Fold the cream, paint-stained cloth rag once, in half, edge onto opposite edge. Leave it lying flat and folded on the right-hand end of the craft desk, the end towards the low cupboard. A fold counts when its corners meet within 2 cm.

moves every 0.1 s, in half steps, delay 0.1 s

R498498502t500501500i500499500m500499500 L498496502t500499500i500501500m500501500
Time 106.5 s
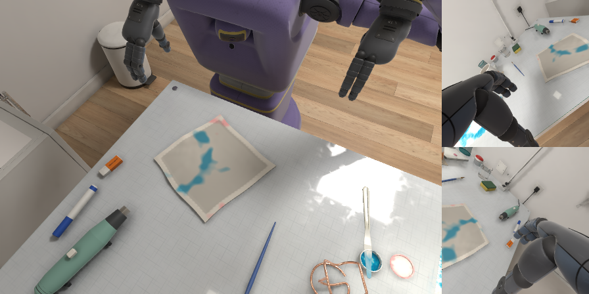C557 R457597370501600500450501413083t517489604i526592607m507592607e411568438 L565600356500600500548500587083t517511604i526408607m507408607e633601393

R499502494500502500500t500511501i500488500m500488500 L483500493500502500500t500489501i500512500m500512500
R497506482500506500500 L457506475500506500500
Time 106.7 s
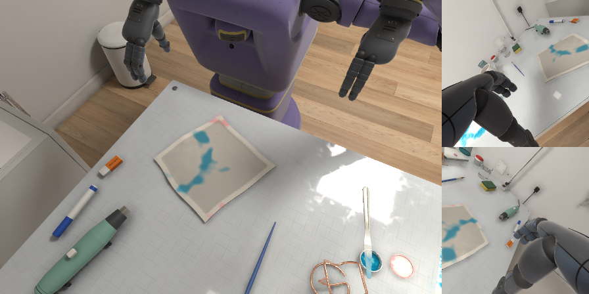C557 R457597370500600501450501413083t517490604i526591607m507591607e411568438 L565600356500600500549500587083t517510604i526409607m507409607e633601393

R495512472500508500500t500515501i500489500m500489500 L432510459500508500500t500485501i500512500m500512500
R494516464500510500500t500513500i500489500m500489500 L415512449500510500500t500487500i500511500m500511500
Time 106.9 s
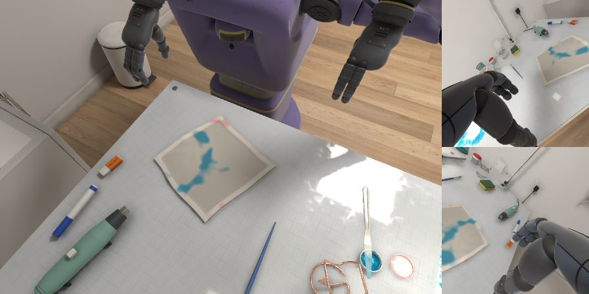C557 R457598367500600501448501415068t517499605i526582607m507582607e412569437 L559601352500600501551499586068t517501605i526418607m507418607e632598391

R496520462498512500500t500513500i500488500m500488500 L408514444498512500500t500487500i500512500m500512500
R496520462498512500500t500506500i500488500m500488500 L407514442498512500500t500494500i500511500m500511500
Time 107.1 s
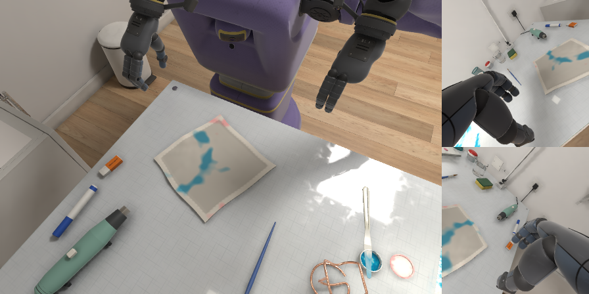C557 R456601362500600501445501417055t517506606i526576607m507576607e414570435 L549603346500600501554499584054t517494606i526424607m507424607e629591387

R496520462498512500500t500505500i500495500m500495500 L405516443498512502500t500495500i500505500m500505500
R496522462500512500500t500501500i500499500m500500499 L405516443498512502500t500499500i500501500m500500499e429446449
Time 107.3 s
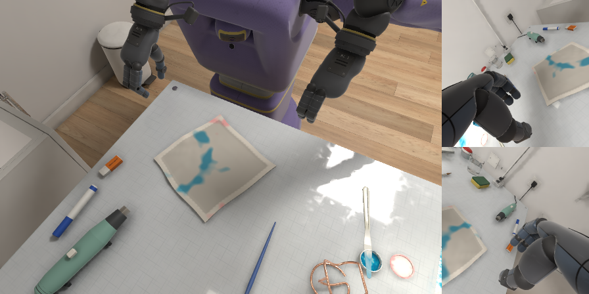C557 R456603358500600500441500419043t517511606i526569607m507569607e416571432 L540604339501600501558499581043t517489606i526431607m507431607e624583382

R496524462500510500500t500510499i500495499m500498499 L407518442498512500500t500490499i500506499m500503499e420460446
R496524462498510500500t500499500i500499500m500499500 L405518443500512500500t500501500i500501500m500501500
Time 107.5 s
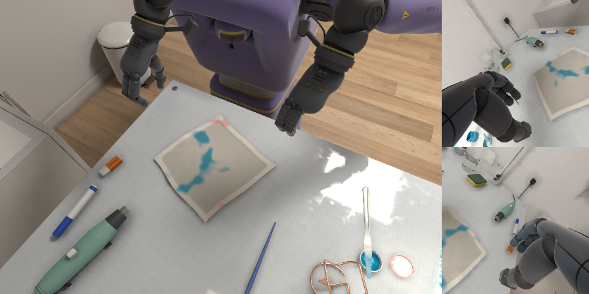C557 R455606354500600501437501422042t517512606i526569607m507569607e419573430 L530607332500600500562499579042t517488606i526431607m507431607e617576377

R494524464498512500500t500509499i500492498m500495499 L406518445500512502500t500491499i500508499m500505500
R496524466498512500500t500498500i500500501m500500501 L408520444498512502500t500502500i500499500m500499500
